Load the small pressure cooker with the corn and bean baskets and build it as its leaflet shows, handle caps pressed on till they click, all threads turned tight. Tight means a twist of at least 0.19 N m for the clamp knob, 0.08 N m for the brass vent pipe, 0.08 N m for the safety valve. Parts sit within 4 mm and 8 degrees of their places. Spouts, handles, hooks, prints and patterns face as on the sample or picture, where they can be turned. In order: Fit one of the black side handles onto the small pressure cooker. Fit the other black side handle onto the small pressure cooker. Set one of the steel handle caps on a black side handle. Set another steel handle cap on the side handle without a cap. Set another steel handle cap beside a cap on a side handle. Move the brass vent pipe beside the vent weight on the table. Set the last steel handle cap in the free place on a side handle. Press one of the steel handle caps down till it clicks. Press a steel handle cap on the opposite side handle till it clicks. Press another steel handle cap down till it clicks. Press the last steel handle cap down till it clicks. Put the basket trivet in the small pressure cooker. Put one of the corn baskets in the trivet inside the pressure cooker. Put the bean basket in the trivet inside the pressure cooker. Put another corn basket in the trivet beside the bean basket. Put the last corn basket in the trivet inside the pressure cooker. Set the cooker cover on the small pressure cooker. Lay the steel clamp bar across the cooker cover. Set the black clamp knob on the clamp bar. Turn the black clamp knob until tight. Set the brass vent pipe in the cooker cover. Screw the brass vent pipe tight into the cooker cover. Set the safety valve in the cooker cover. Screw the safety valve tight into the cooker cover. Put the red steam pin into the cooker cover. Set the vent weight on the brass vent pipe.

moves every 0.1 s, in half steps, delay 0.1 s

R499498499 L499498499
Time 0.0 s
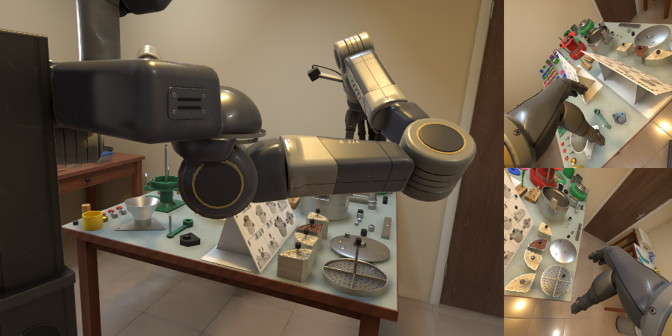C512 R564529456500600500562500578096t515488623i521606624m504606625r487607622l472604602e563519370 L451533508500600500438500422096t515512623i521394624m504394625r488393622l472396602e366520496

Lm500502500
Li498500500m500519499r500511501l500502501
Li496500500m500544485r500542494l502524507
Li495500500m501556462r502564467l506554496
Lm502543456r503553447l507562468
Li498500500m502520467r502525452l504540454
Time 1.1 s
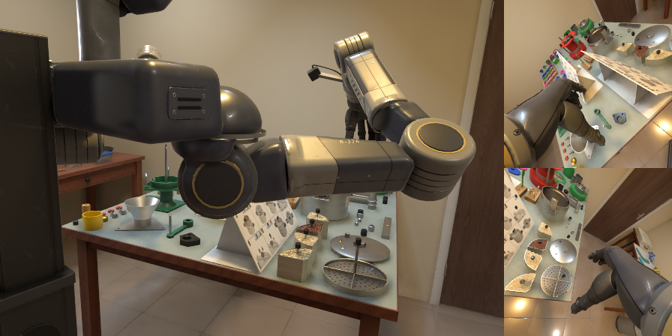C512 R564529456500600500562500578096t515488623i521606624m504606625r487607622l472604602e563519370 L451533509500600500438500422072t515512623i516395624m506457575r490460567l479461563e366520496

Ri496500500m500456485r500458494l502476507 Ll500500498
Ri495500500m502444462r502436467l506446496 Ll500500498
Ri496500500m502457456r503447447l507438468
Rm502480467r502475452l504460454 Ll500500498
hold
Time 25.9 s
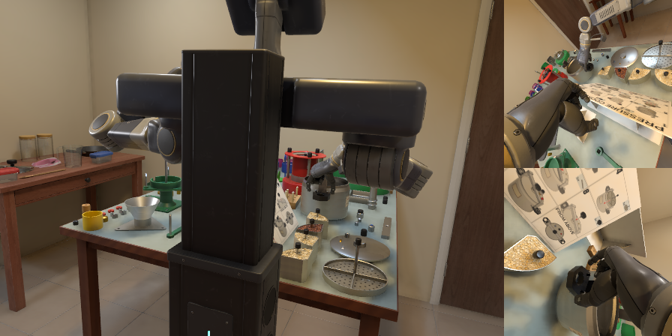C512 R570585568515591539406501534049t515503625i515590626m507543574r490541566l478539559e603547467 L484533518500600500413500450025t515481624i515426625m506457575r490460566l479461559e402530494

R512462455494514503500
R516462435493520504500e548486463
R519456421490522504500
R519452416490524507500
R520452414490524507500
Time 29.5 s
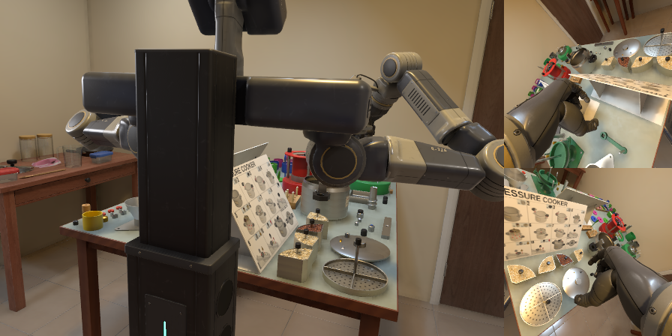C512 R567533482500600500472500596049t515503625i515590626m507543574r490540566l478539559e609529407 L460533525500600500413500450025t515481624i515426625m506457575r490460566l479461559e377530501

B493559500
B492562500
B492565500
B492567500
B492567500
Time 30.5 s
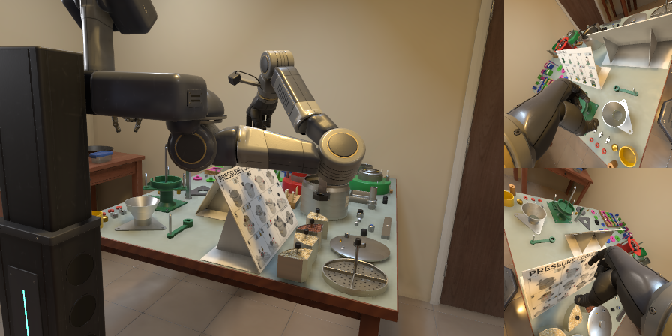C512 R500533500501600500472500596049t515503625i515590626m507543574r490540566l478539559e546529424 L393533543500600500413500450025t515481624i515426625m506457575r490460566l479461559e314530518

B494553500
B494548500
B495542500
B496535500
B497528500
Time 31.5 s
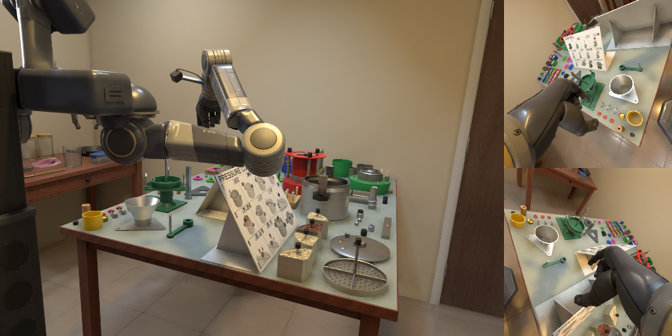C512 R465533509501600500472500596049t515503625i515590626m507543574r490540566l478539559e508529434 L358533552500600500413500450025t515481624i515426625m506457575r490460566l479461559e276530528

B495516486
B492523480
B490531475
B488538470
B487543465
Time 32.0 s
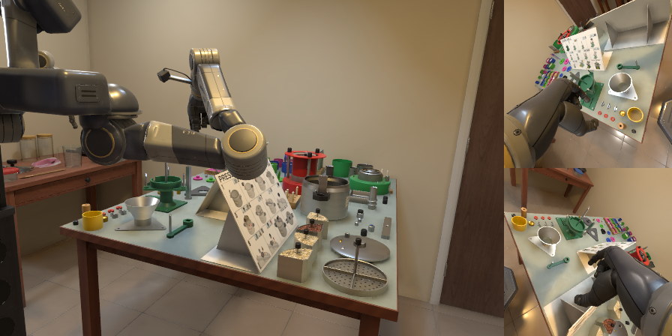C512 R457533504500600500479500598049t515503625i515590626m507543574r490540566l478539559e496529427 L354533554500600500410500457025t515481624i515426625m506457575r490460566l479461559e270530535

B486547460
B485552456
B483556453
B482560450
B482563448
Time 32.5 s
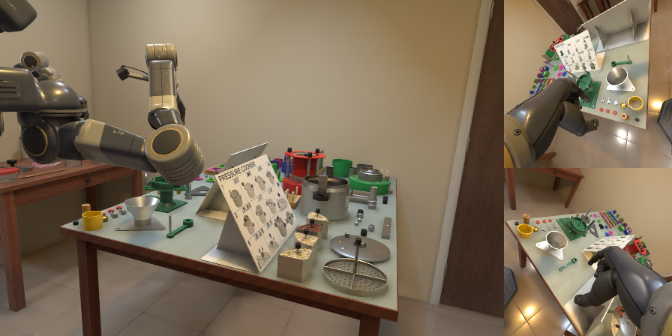C512 R437533494500600500496500600049t515503625i515590626m507543574r490540566l478539559e464529412 L343533560500600500404500472025t515481624i515426625m506457575r490460566l479461559e258530555

B481565446
B481566445
B481567445
B481567445
B481566446
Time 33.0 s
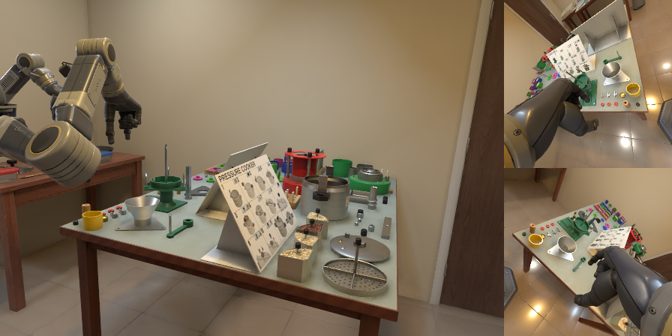C512 R407533486500600500517500599049t515503625i515590626m507543574r490540566l478539559e418529401 L330533571500600500400500493025t515481624i515426625m506457575r490460566l479461559e246530583

B482564447
B482561449
B483557452
B484553456
B485549459
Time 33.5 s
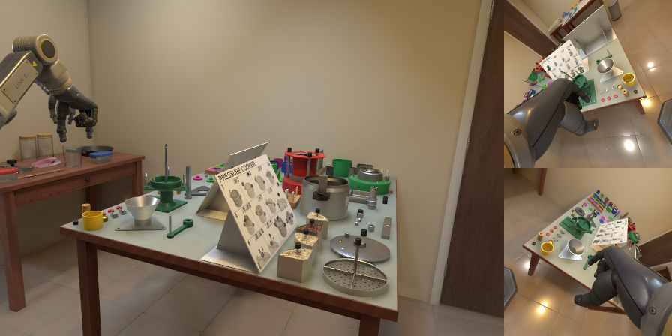C512 R379533485500600500536500593049t515503625i515590626m507543574r490540566l478539559e372529399 L320533584500600500401500513025t515481624i515426625m506457575r490460566l479461559e241530612

B486544463
B488538468
B490532474
B492526479
B494519484
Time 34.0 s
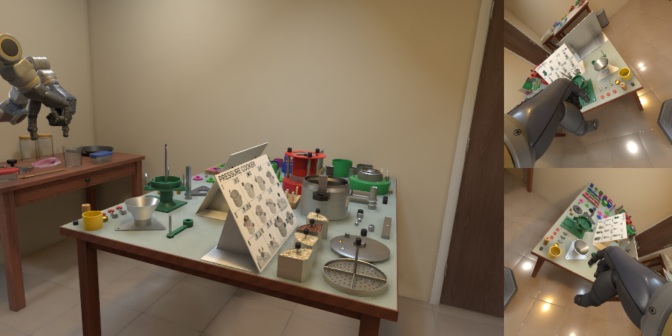C512 R362533488500600500547500588049t515503625i515590626m507543574r490540566l478539559e342529403 L315533593500600500403500525025t515481624i515426625m506457575r490460566l479461559e240530632

B496512490
hold
hold
hold
hold
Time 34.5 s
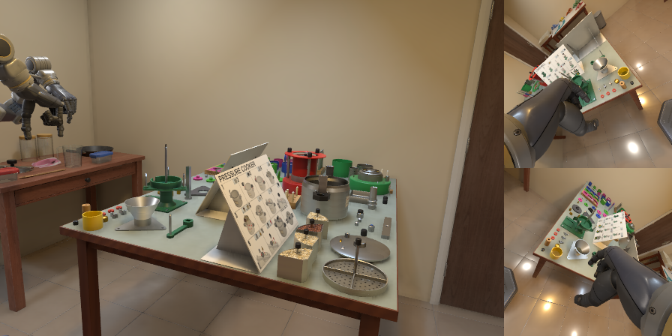C512 R359533488500600500550500587049t515503625i515590626m507543574r490540566l478539559e334529405 L315533594500600500404500528025t515481624i515426625m506457575r490460566l479461559e241530637

hold
hold
B501501500
B503503500
B507507500
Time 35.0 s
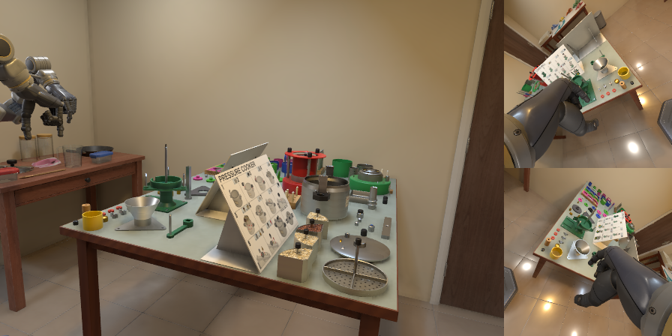C512 R359533488500600500549500587049t515503625i515590626m507543574r490540566l478539559e334529405 L315533594500600500404500528025t515481624i515426625m506457575r490460566l479461559e240530637

B512512500
B517516501
B521519501
B524523501
B527527501
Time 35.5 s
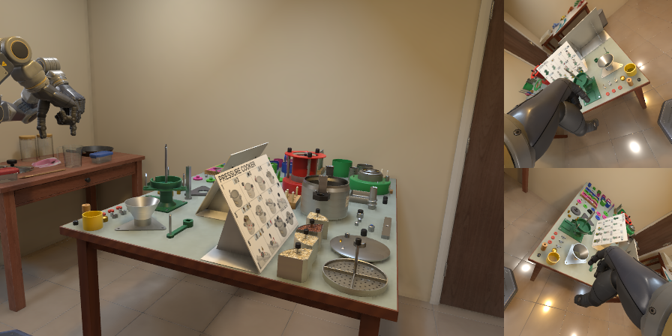C512 R364533499500600500549500587049t515503625i515590626m507543574r490540566l478539559e339529415 L320533605500600500404500527025t515481624i515426625m506457575r490460566l479461559e245530646

B531530501
B534533501
B537536501
B540539502
B543541502
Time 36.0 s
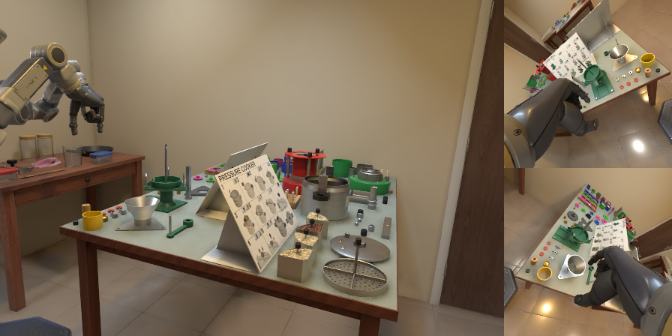C512 R374533523500600500549500587049t515503625i515590626m507543574r490540566l478539559e349529438 L330533629500600500404500527025t515481624i515426625m506457575r490460566l479461559e254530669

B545543502
B546545501
B548547502
B550548502
B551549502
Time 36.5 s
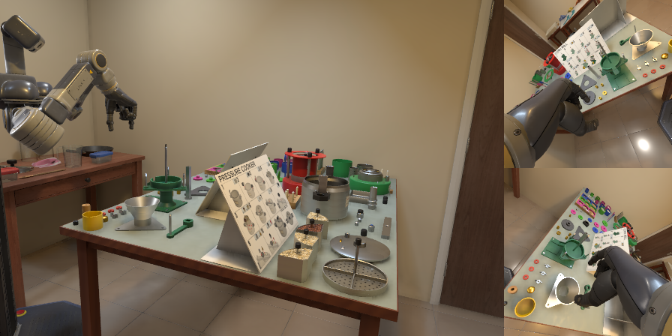C512 R389533557500600500548500588049t515503625i515590626m507543574r490540566l478539559e364529471 L343533663500600500404500526025t515481624i515426625m506457575r490460566l479461559e267530702

B551549502
B551550502
B551550502
B551549501
B550548502
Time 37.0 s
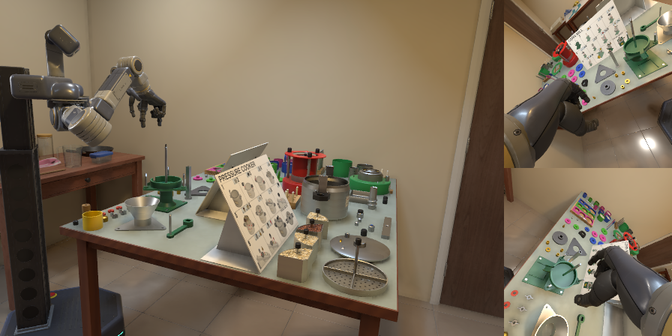C512 R404533595500600500548500588049t515503625i515590626m507543574r490540566l478539559e380529508 L358533701500600500403500526025t515481624i515426625m506457575r490460566l479461559e281530738

B549548502
B548546502
B546544501
B544542501
B542541502
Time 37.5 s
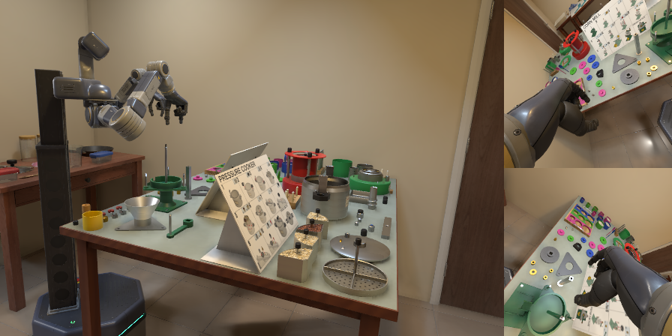C512 R419533631500600500547500588049t515503625i515590626m507543574r490540566l478539559e395529544 L372533736500600500403500525025t515481624i515426625m506457575r490460566l479461559e295530773

B539538502
B536535501
B533532501
B530528501
B526525501
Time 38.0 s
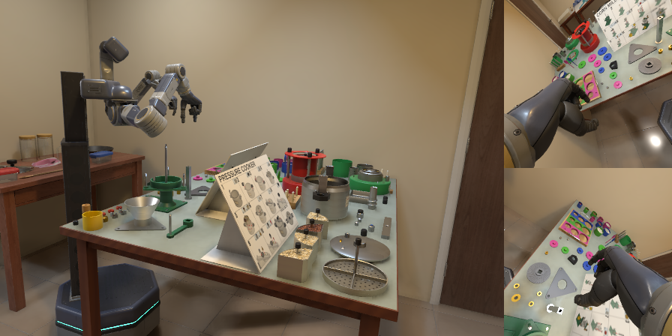C512 R430533658500600500547500588049t515503625i515590626m507543574r490540566l478539559e407529572 L382533762500600500403500525025t515481624i515426625m506457575r490460566l479461559e306530800

B522521501
B518518501
B514514500
B510510500
B506506500
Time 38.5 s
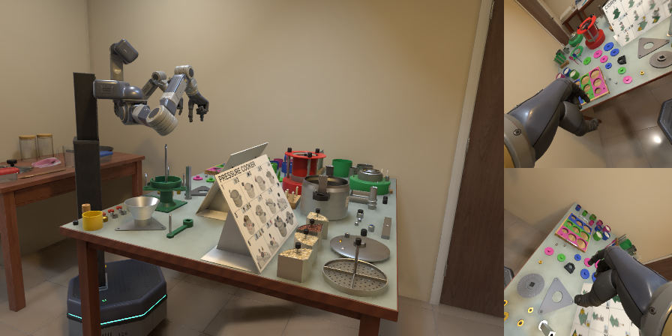C512 R435533672500600499546500589049t515503625i515590626m507543574r490540566l478539559e413529587 L387533776500600500403500524025t515481624i515426625m506457575r490460566l479461559e311530815

hold
hold
hold
Re490486490
Re472464480
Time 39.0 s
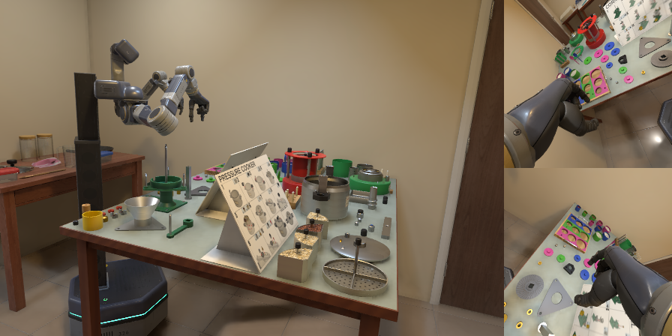C512 R435533672500600500546500589049t515503625i515590626m507543574r490540566l478539559e413528588 L388533777500600500403500524025t515481624i515426625m506457575r490460566l479461559e312530817

Re457446472
Re451438475
Re454442481
Re471464489
hold
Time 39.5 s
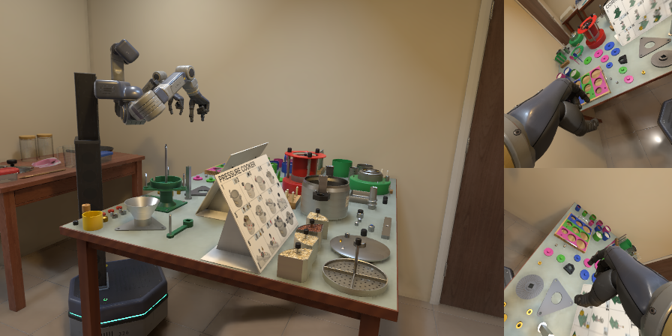C512 R435533672500600499546500589049t515503625i515590626m507543574r490540566l478539559e403515583 L388533777500600500403500524025t515481624i515426625m506457575r490460566l479461559e312530817

hold
hold
hold
R500508503500494500500t500499500i500501500 L503508494500498500500t500497500i500503500
R505522509500488500500 L513522488500496500500t500495500i500504500
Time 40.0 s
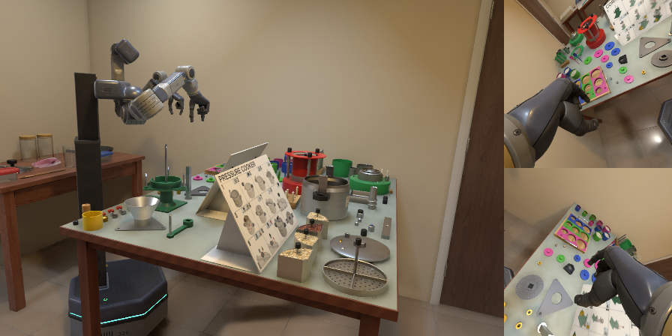C512 R436533673500600500545500589049t515503625i515591626m507543574r490540566l478539559e402515582 L388534777500600500403500524024t515480624i515426625m506457575r490460566l479461559e312530817

R515540516500480500500 L529540478500494500500
R522554523500472500500e535538516 L542558471500490500500t500496500i500504500
R523562527500468500500e536544518 L549570464500488500500t500493499i500507499m500500499r500500499
R523564527501466499500e539550524 L549574462501486499500t500499500i500502500r500500499
R523564527501466499500 L550576460500486497500t500493499i500507499l500500499
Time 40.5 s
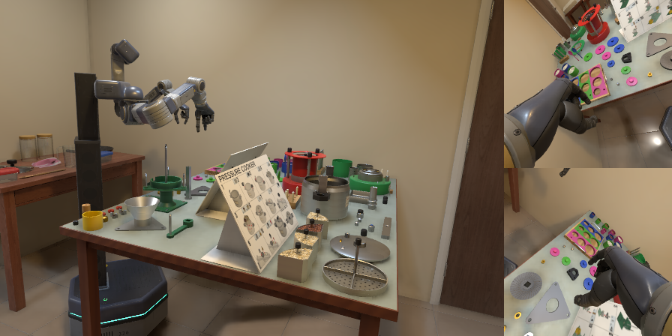C512 R442549679500600500520500598050t514502625i515591626m507543574r490540566l478539559e412526587 L400550769499600500401499514013t515472624i516434625m506457574r490460566l479461559e321533818

R523564527501466499500 L553576460500486497500t500503501i500498501l500500501
R522564529499466499500 L553576460500486500500t500502501m500500501r500500501l500500501
R522564529499466499500e535534536 L555578462500486500500i499496501l500500501e567518492
R523564527500466500500e530532535 L555578462500486497500
R523562527501466499500e530534540 L552576462500486497500
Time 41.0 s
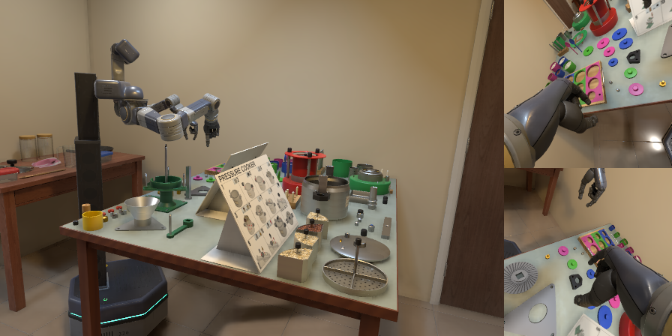C512 R449567688500600500487500599050t514502625i515591626m507543574r490540566l478539559e421538597 L416572758500600500400500501016t515474625i515432626m506457574r490460567l479461560e338539816

R523562527501466499500e530532543 L552576462501486499500
R523564527500466500500 L555578462501486499500
R523564527500466500500 L555578462499486499500
R522564529500466497500 L553576463499486499500
R522564529500466497500 L546568467501488499500e553532460
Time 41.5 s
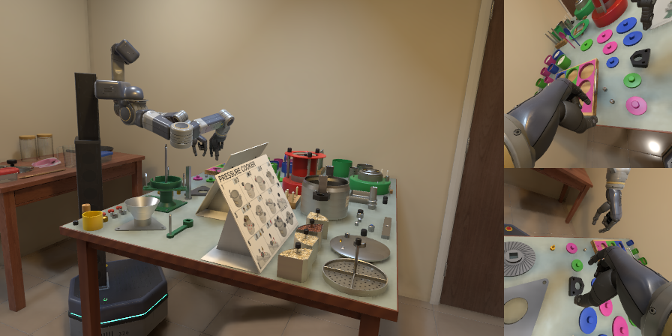C512 R456585696500600500455500589050t514502625i515591626m507543574r490540566l478539559e429547611 L431594747500600500401500488016t515474625i515431626m506457575r490460567l479461560e357550807

R523562527500466500500 L539558471501490499500e545524463
R523560527500468500500 L529550478499490499500e530528468
R521560527501468499500 L519544485499492499500e520524475
R516556523501470499500 L510536493501496499500
R512550519500474497500 L501528499501498499500
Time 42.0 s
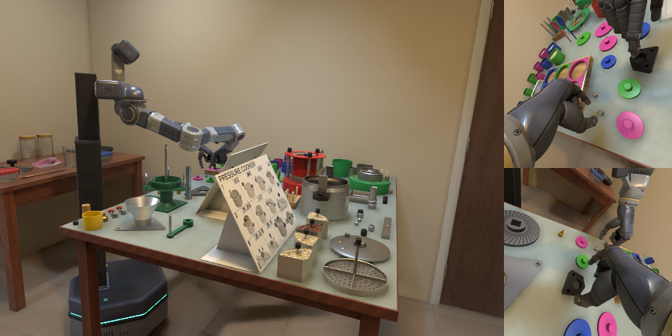C512 R463603703499600501430499571050t514502625i515591626m507543574r490540566l478539559e435551628 L439608742500600500402500481016t515474625i515431626m506457575r490460567l479461560e364556800

R505540509499484499500 L497514500
R499528501499494499500 L497504500
R499512499
R499502499
hold
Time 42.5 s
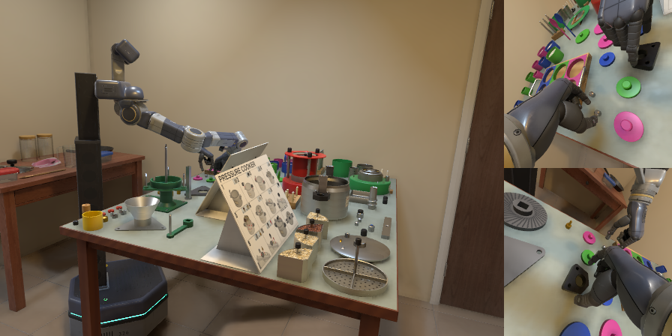C512 R464610704500600500424500565050t514502625i515591626m507543574r490540566l478539559e436553633 L439610742500600500402500480016t515474625i515431626m506457575r490460567l479461560e364557799

hold
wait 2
R497498503e504490504 L499498501
Re506490506
hold
R499498501
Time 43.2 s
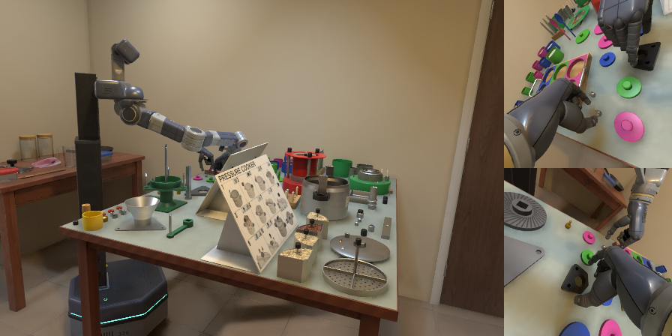C512 R464610704500600500424500566050t514502625i515591626m507543574r490540566l478539559e436552633 L439610742500600500402500480016t515475625i515431626m506457575r490460567l479461560e364557799

L497498500
R497500500
R497506500
R497516500
R497528500
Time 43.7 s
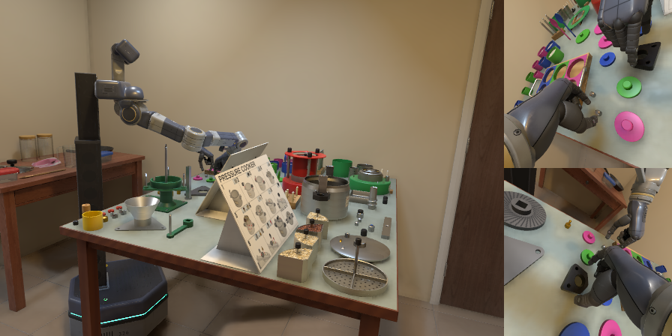C512 R464610705500600500425500566050t514502625i515591626m507543574r490540566l478539559e436552633 L439610742500600500402500480016t515474625i515431626m506457575r490460567l479461560e364557799

R499534499
R497528500
R497520500501500501500
hold
R497502500
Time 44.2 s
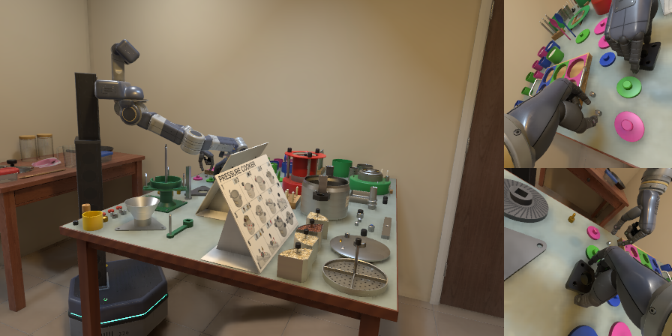C512 R464618705500600500425500566050t514502625i515591626m507543574r490540566l478539559e435556635 L439610742500600500402500480016t515475625i515431626m506457575r490460567l479461560e364557799

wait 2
Rt500503500i500497500
Ri500496500
R499498499i500496500
Rt500503500i500496500
Rt500503500i500496500
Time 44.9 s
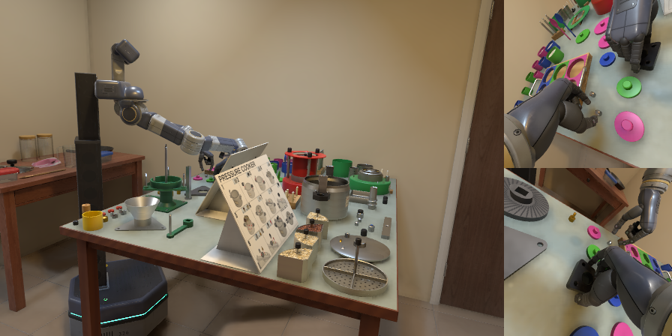C512 R464618704499600500424499566045t515505625i515587626m507543574r490540566l478539559e435556635 L439610742500600500402500480016t515474625i515431626m506457575r490460567l479461560e364557799

Rt500503500i500496500
Rt500503500i500495500
Rt500503500
Ri500495500
hold
Rt501511500i501488499m500500498r500500498l501500498
Rt502520498i502481497m500500497r500500497
Rt502522498i502480497m500500497l501500497
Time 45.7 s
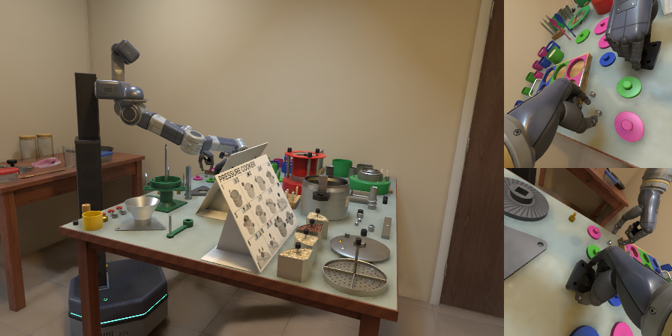C512 R464618704499600500425499566039t514508625i515581626m507543574r490540566l478539559e435556635 L439610742500600500402500480016t515475625i515431626m506457575r490460567l479461560e364557799

Rt501524497i502478496m500500497r500500497
Rm500500497r500500497l501500498
Rm500500497l501500498
Rm500500497r500500497l500500498
L497500500
Rm500500497r500501497l500500498 L497508500
